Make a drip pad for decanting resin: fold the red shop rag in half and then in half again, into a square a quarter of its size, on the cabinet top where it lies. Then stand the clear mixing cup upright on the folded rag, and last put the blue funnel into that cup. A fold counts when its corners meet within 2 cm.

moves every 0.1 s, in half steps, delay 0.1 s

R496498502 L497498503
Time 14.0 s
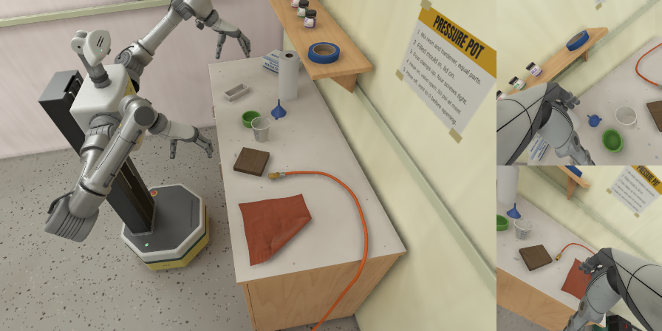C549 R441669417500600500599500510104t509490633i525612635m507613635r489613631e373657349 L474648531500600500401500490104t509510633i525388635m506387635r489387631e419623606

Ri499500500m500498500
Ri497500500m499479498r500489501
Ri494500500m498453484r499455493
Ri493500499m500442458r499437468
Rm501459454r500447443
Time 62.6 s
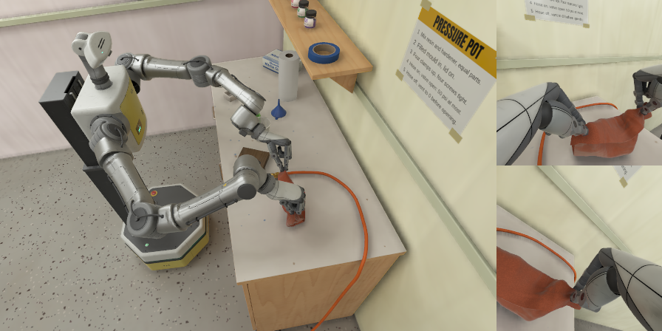C549 R527701378520597483597478489000t517540635i518554635m507549567r489546560e414685364 L522699423520577439403525499000t517458636i518444636m507452568r489453560e439661528

R559436523489496485500t505536483e548470536 L552440531496502483500t504471489i504523490
R547448522489496488500t505536483e536468528 L541452526498502487500t504468487i504526488
R532460514492496491500t505536483e524476521 L526466519498500490500t505465485i505529485
R515478507t505536483e517488514 L511480512t504467486i505528487
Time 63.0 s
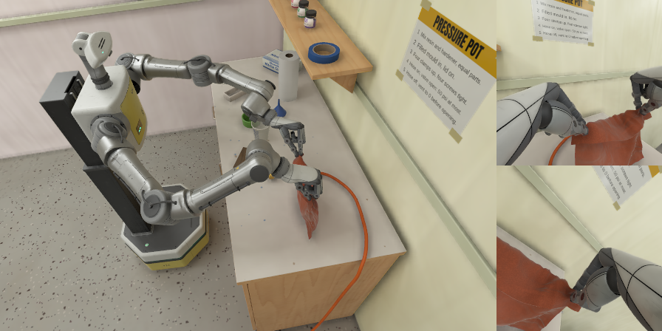C549 R540688382529593477595470495000t517540635i518554635m507549567r489546560e423678371 L534687429527573437406535500000t517457636i518444636m507452568r489453560e439661528

Rt505536483e508494506 L499492504497500497500t503475491i503520492m500499499
Rt505536483 Lt503477492i504518493
Rt505536483 Lt503477492i503518493
Rt505536483 Lt503478492
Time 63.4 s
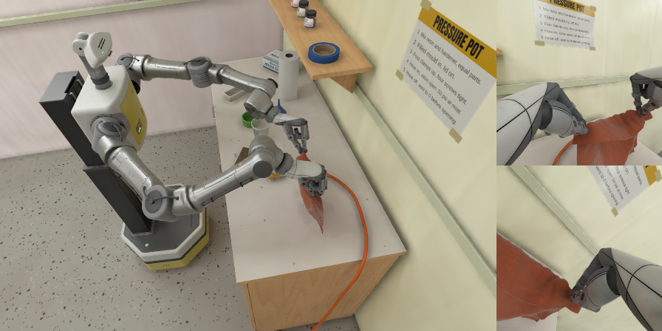C549 R543686383531592476595468496000t517540635i518554635m507549567r489546560e425676372 L536685430529571436407537500000t517456636i523443636m507451567r489453560e439661527

Rt505536483 Lt502481493i491514494m500501501
Rt505536483 Lt502479492i492516493
Rt505536483 L492496504t502481493
Rt505536483 Lt502479493
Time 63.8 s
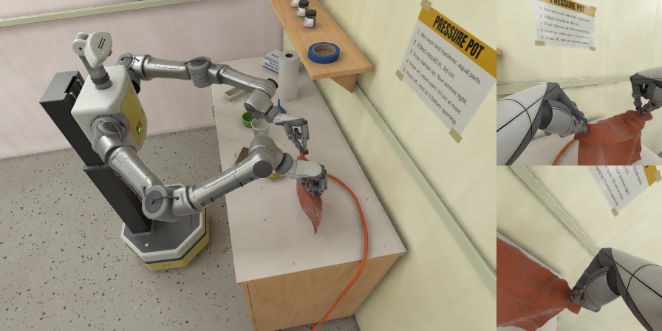C549 R543686383531592476594467496000t517540635i518554635m507549567r489546560e425676372 L536685430529571436407537499000t517455636i521442637m507452568r489453560e439661527

Rt505536483 Lt503479492
Rt505536483 Lt502479492
Rt505536483 L493498505t502479492
Rt505536483 Lt502478492
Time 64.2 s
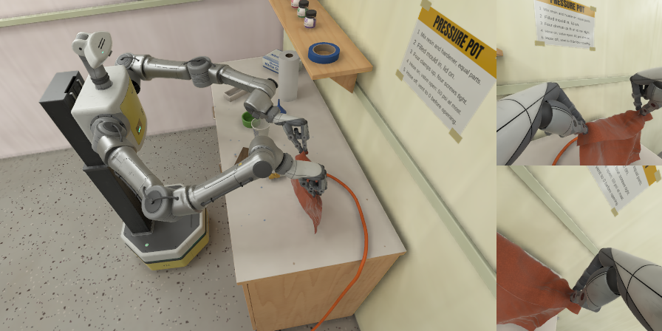C549 R543686383531592476594467496000t517540635i518554635m507549567r489546560e425676372 L536685430529571436407537499000t517456636i518442636m507452568r489453560e439661527

Rt505536483 Lt502478492
Rt505536483 Lt502478492
Rt505536483 Lt502478492
Rt505536483 Lt502478492
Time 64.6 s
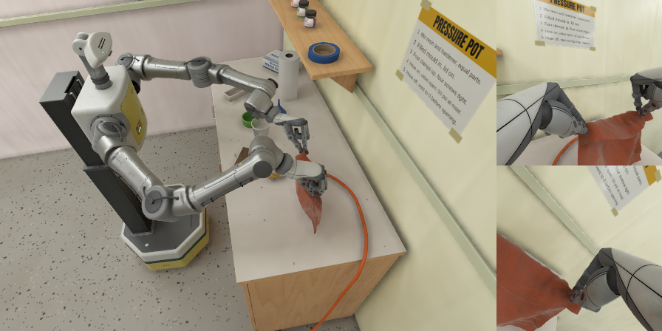C549 R543686383531592476594467496000t517540635i518554635m507549567r489546560e425676372 L536685430529571436407537499000t517456636i518442636m507452568r489453560e439661527

Rt505536483 Lt502479492
Rt505536483 Lt502479492
Rt505536483 Lt502479493
Rt505536483 Lt502479493
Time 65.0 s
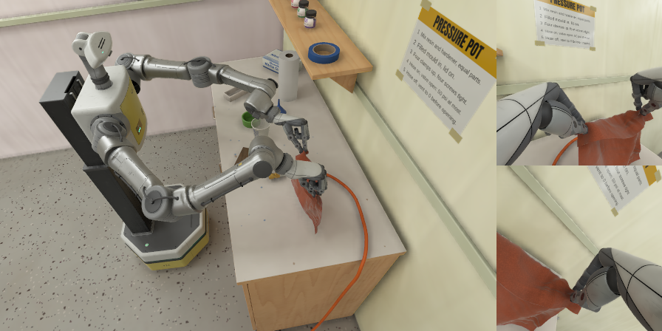C549 R543686383531592476594467496000t517540635i518554635m507549567r489546560e425676372 L536685430529571436407537499000t517455636i518442636m507452568r489453560e439661527

Rt505536483 Lt502479493
Rt505536483 Lt502479492
Rt505536483 Lt502479492
Rt505536483 Lt502479492
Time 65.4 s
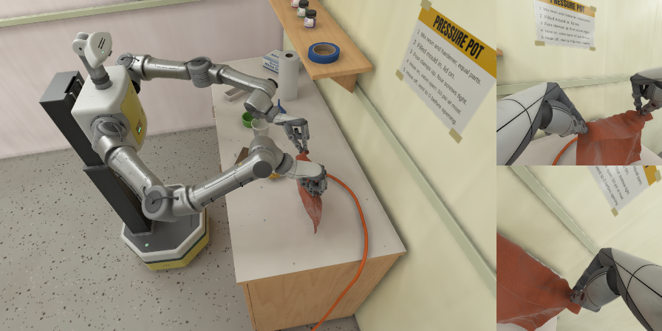C549 R543686383531592476594467496000t517540635i518554635m507549567r489546560e425676372 L536685430529571436407537499000t517455636i517441637m507452568r489453560e439661527

Rt505536483 Lt502479492
Rt505536483 Lt502479493
Rt505536483 Lt502479493
Rt505536483 Lt502479493
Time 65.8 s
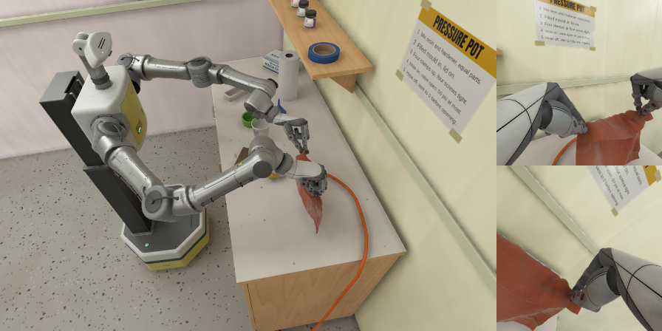C549 R543686383531592476594467496000t517540635i518554635m507549567r489546560e425676372 L536685430529571436407537499000t517455636i517441637m507452568r489453560e439661527

Rt505536483 Lt503480492
Rt505536483 Lt503480493
Rt505536483 Lt502480493
Rt505536483 Lt502480493
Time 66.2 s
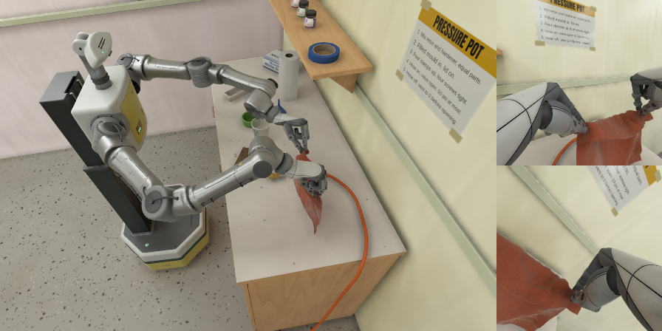C549 R543686383531592476594467496000t517540635i518554635m507549567r489546560e425676372 L536685430529571436407537499000t518454636i517441637m507452568r489453560e439661527

Rt505536483 Lt502480493
Rt505536483 Lt502480493
Rt505536483 Lt502480493
Rt505536483 Lt502480493
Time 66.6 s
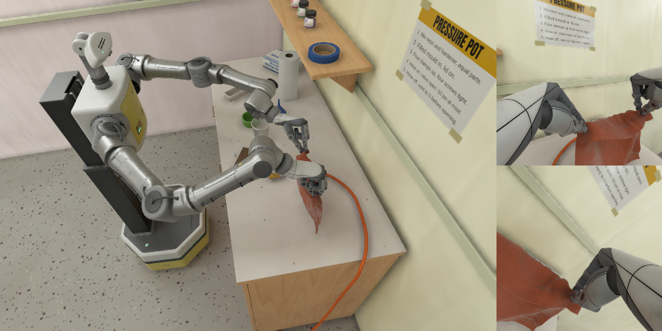C549 R543686383531592476594467496000t517540635i518554635m507549567r489546560e425676372 L536685430529571436407537499000t518454636i517440637m507452568r489453560e439661527

Rt505536483 Lt502480493
Rt505536483 Lt502480493
R497498503t505536483 L492498504t502480493
R493512502t505536483 L487512502t502480493
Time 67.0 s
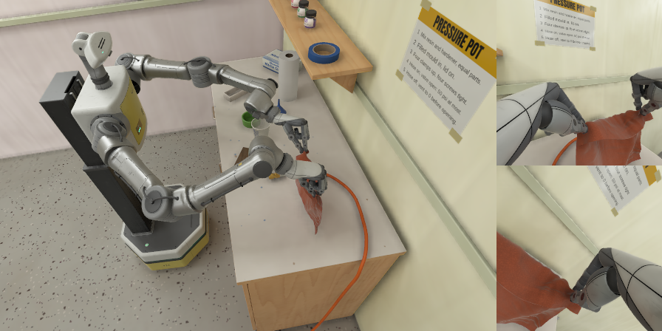C549 R543686383531592476594467496000t517540635i518554635m507549567r489546560e425676372 L536685430529571436407537499000t518454636i517440637m507452568r489453560e439661527

R487530502t505536483 L482530503t502480493
R474548499t505536483 L472550502500500503500t502480493
R461558496502500504500t505536483 L459562502500500506500t502480493
R448560493502500510500t505536483 L444564498504498511500t502480493e503498515
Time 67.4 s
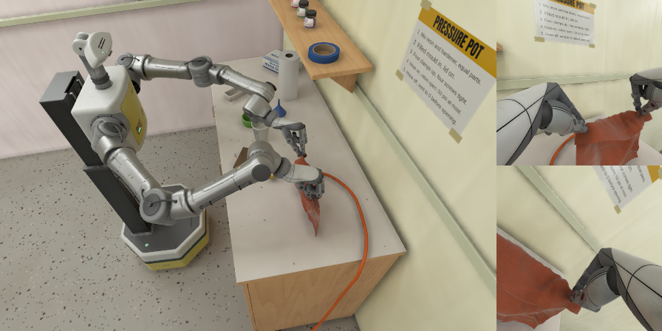C549 R540692383531592476594467496000t517540635i518554635m507549567r489546560e422679370 L534691430528571436407537499000t518454636i517441637m507452568r489453560e440662529

R438554492504500514500t505536483 L433556496506498515500t502477491i504524490
R433550493506500515500t505536483 L427550493506498518500t503473489i505528488
R432550490506500515500t505536483e464518477 L429550495504496519500t504470487i506531486
R435550490506500515500t505536483e461516478 L431552494506496521500t504467484i506535483
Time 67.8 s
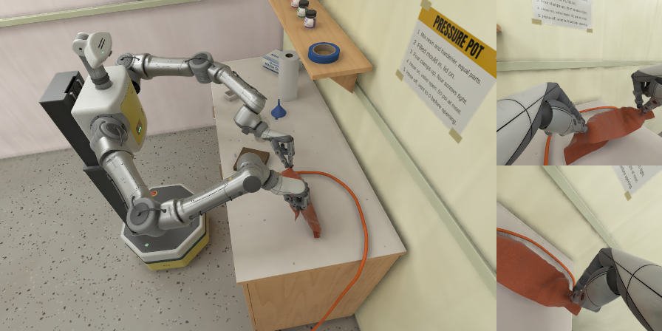C549 R528704381523595478597475495000t517540635i518554635m507549567r489546560e412681363 L522704428522575438404528499000t518454636i518440637m507452568r489453560e441660534

R435552490507500516500t505536483 L430552493506498521500t504464483i507538481
R434550491506500518500t505536483 L431550492504498519500t505463481i508539479
R434550491504500517500t505536483 L430550493504498519500t505463482
R435548490506500515500t505536483 L430552493504498519500t505463481
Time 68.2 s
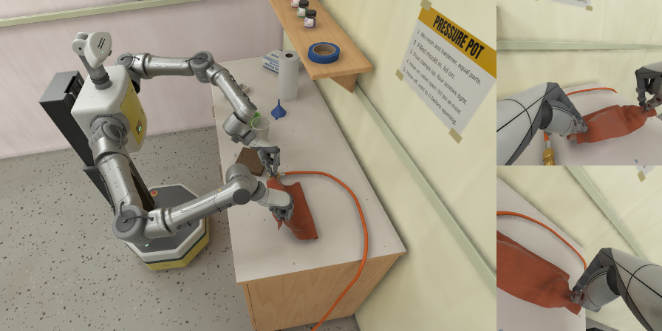C549 R515716379513598482599486495000t517540635i518554635m507549567r489546560e403682358 L508715427513579440401514497000t518453635i517440637m507452568r489453560e441661534

R434550489506500515500t505536483 L433552493506498518500t505463482
R435546490504500514500t505536483 L436548493504498517500t504466484i507536482
R440540491502500510500t505536483 L437542494504498514500t503472488i506531486m500499499
R443534493502500507500t505536483 L440536496t502480493i504523492
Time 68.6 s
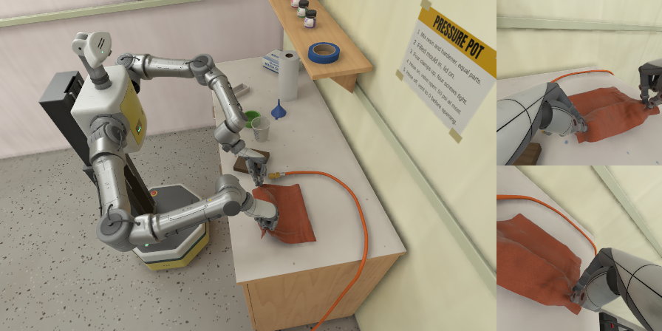C549 R501727376503599485600496494000t517540635i518554635m507549567r489546560e393681353 L494726425504582443400502495000t518453635i517440637m507452568r489453560e441663533

R446530493t505536483 L443530496502500504500t502481493i504522492
R460528495t505536483 L457528498t502481493
R480530496t505536483e487518497 L476532501t502481493
R500530500t505536483e507534504 L497532503t502481493m500501501
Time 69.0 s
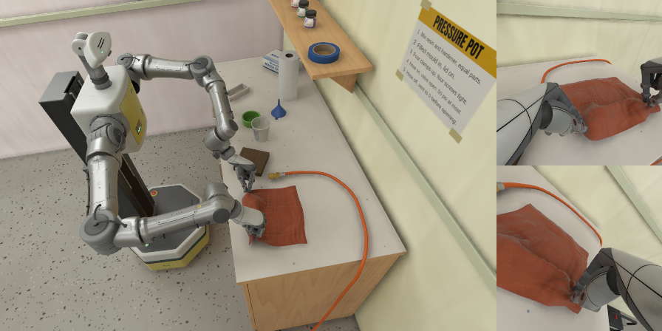C549 R490734375500599485600499494000t517540635i518554635m507549567r489546560e385677350 L483734424501583444400498495000t518453636i517440637m507451567r489453560e441665532

R512528502t505536483i507467481e518536507 L512528505t502481493
R507518504t503528488i505476487m500499502r500500502e512522505 L509518505t501488496i503515495m500501502r500501502
R497502503t500505497i500504500m500498507r500499506 L500504503t498507499i500495500m500501506r500502505
R492500501t497485500i498522501m500499507r500497508 L490500502t497517499i499485499m500503509r500504508
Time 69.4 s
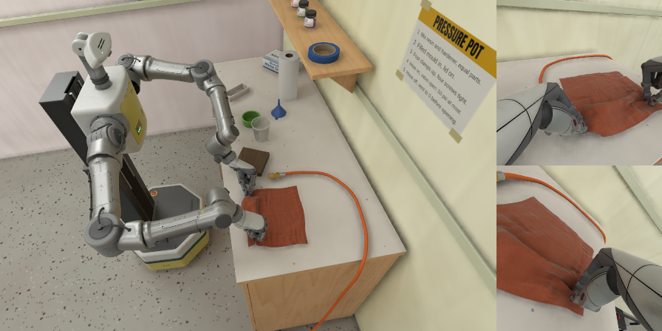C549 R492739375500599486600500494000t517540635i518554635m507549568r489546561e386682351 L484740424501583444400497495000t518453635i517440637m507452568r489453560e441668532

R490500499t497479500i498524501m500498509r500499506 L489500501t496524499i498479499m500501509r500501507
R490500499t496478500i498527499m500500506r500499505 L490500499t496521499i498479498m500500504r500501506
R492500501t499490500i499521498m500499504 L492500501t498514499i499483498m500500503r500500504
R492500501t500498500i499516498m500501502 L492500501t499509499i499489498m500500502
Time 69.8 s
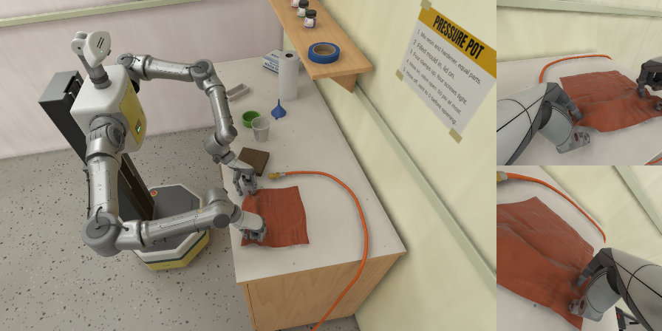C549 R490740374500599486600499494022t514522634i517575635m507546578r489544569e385681350 L482740424501583444400497495020t514474634i517422635m507454578r489456569e441668531

R492498501i500504500r500500501 L492500501t499507500m500499502
R489498501i500495501 L489500501m500499501
R489498501i500492502 L487498500i500501501
R490498499i500494501 L489500501i500503501
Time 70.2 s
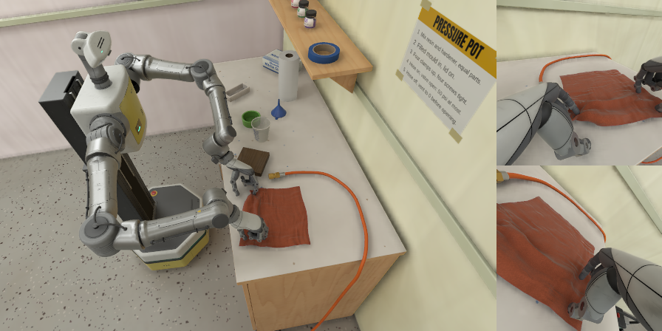C549 R489740374500599486600499494029t514522634i516587634m507547580r489544571e384680350 L481740424501583444400497495032t514480633i516412633m507453580r489456571e441668531

R490500499t500504499 L490500499t500502500i500505501
R490500499t501513498i501490498m500500497r500500497 L490500499i500505501
R490500499t501515498i502487498 L488500498t500501501i500505501
Rt500507499i501493499m500500496r500500497 Lt499504501i500501501
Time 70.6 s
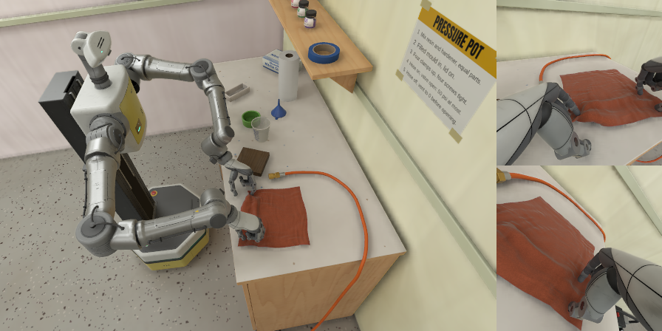C549 R487740374500599486600499494022t515526633i516580635m507547580r489544571e382678350 L480740424501583444400497495032t513482633i516415635m507453580r489456571e441667531

R496498502t499501500m500500497r500500497 Lt500488498i501514498m500500498r500500498
Rt499498501i499502501m500500497r500500497 Lt502474494i503526494m500500496r500500497
Rt499498501i499503501m500500497r500500497 L496500502t503470493i504529492r500500497
Rt499498501r500501498 Lt499507502i499489502m500500502r500500502
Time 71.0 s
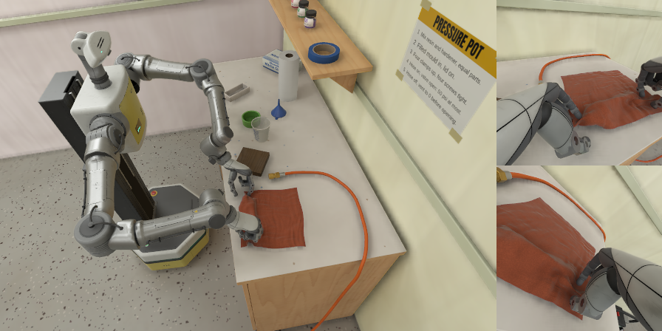C549 R486740374500599486600499494011t516533633i517573634m507547575r489544566e382678349 L479740423501583444400497495014t515472632i517430633m507453578r489456570e441667531

Rm500500501r500501500 Li497479505m500500502
Rr500500502 Lt496520504i497479504m500500502
Rm500500503r500499503 Li499494501m500500502
R497496500 L499496502t499506500i500497500
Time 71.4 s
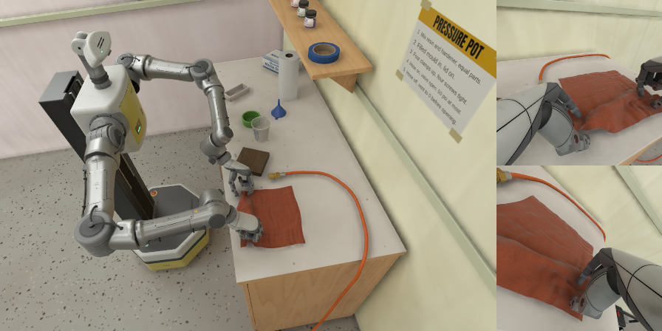C549 R486740374500599486600499494013t516532633i517575635m507547574r489545565e382678349 L479740423501583444400497495023t514476634i516421635m507453579r489456571e441667531

R499478502t499495501i500503501m500500502r500500502 L499480502t499507500i500495500m500500501
R502458501t498490501i500506501m500500502r500500503 L502458501t499505500i500496500
R513442498t498488500i500507500m500500502r500500504 L516440503506500500500t500501500i500499500
R529436490500498500500t499490500m500500502 L537436505513502498500
